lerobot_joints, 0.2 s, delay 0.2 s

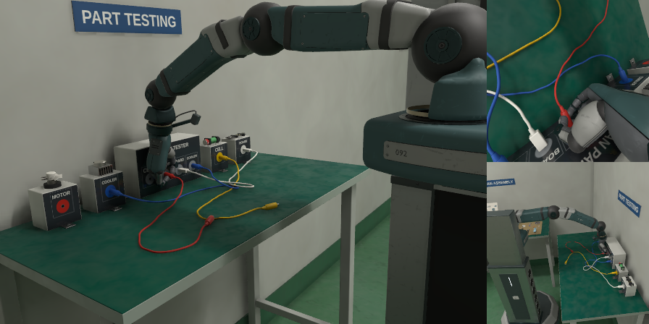R joints 86 76 41 51 -111, 71 -711 836, -54 -40 -74, 73 22 -65, 0, tips 24 36 106, 19 57 107, 6 45 63. Torso joints 671. Base. Camera 734 240 1148, -69 -69 -24, -70 71 -3
{"j1.pos": 86.1, "j2.pos": 76.5, "j3.pos": 41.3, "j4.pos": 51.5, "j5.pos": -111.1, "grip.pos": 0, "thumb_x.pos": 24.4, "thumb_y.pos": 36.5, "thumb_z.pos": 105.7, "index_x.pos": 18.7, "index_y.pos": 56.9, "index_z.pos": 107.2, "middle_x.pos": 6.3, "middle_y.pos": 45.3, "middle_z.pos": 63.2, "t1.pos": 671.0, "forward.pos": 0.0, "left.pos": 0.0, "turn_left.pos": 0.0}

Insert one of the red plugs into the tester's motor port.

{"j1.pos": 86.2, "j2.pos": 77.0, "j3.pos": 40.1, "j4.pos": 51.6, "j5.pos": -110.7, "grip.pos": 0, "thumb_x.pos": 22.9, "thumb_y.pos": 48.0, "thumb_z.pos": 98.7, "index_x.pos": 20.7, "index_y.pos": 45.4, "index_z.pos": 100.2, "middle_x.pos": 6.4, "middle_y.pos": 44.5, "middle_z.pos": 62.8, "t1.pos": 671.0, "forward.pos": 0.1, "left.pos": 0.0, "turn_left.pos": 0.0}
